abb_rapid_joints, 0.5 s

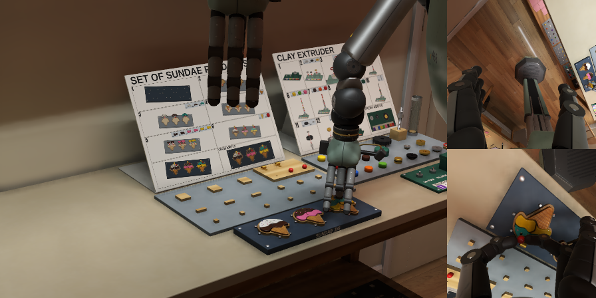R joints 44 99 -102 116 -34 -15 19, 197 -511 37, -1 1 -100, 20 98 1, 10, tips 0 -15 129, 23 96 134, 0 12 130, -23 95 135. L joints 152 32 -127 114 -72 47 -108, 449 185 507, 0 0 -100, 0 -100 0, 126, tips 0 76 145, 23 -74 147, 0 -74 147, -23 -74 147. Torso joints 812. Base. Camera 434 1120 765, 3 -93 -36, -100 -4 4
T_ROB_R: MoveAbsJ [44.2,98.8,-101.8,115.6,-34.1,-14.7,19.2], vmax, fine, tool0;
T_ROB_R: g_MoveTo 10.0;
T_ROB_R: Set_thumb [0.0,-15.4,128.6];
T_ROB_R: Set_index [23.0,96.4,134.2];
T_ROB_R: Set_middle [0.0,12.3,130.5];
T_ROB_R: Set_ring [-23.0,95.4,135.4];
T_ROB_L: MoveAbsJ [152.4,31.7,-126.8,113.7,-71.6,46.8,-107.5], vmax, fine, tool0;
T_ROB_L: g_MoveTo 126.1;
T_ROB_L: Set_thumb [0.0,75.7,144.9];
T_ROB_L: Set_index [23.0,-74.0,146.6];
T_ROB_L: Set_middle [0.0,-74.0,146.6];
T_ROB_L: Set_ring [-23.0,-74.0,146.6];
Set_torso [812.0];
Set_base [0.0,0.0,0.0];

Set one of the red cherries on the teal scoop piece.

T_ROB_R: MoveAbsJ [43.7,98.2,-102.3,114.7,-33.1,-14.7,18.8], vmax, fine, tool0;
T_ROB_R: g_MoveTo 8.4;
T_ROB_R: Set_thumb [0.0,-14.5,128.3];
T_ROB_R: Set_index [23.0,96.3,134.3];
T_ROB_R: Set_middle [0.0,11.1,129.7];
T_ROB_R: Set_ring [-23.0,100.0,131.4];
Set_base [0.0,-0.1,0.0];
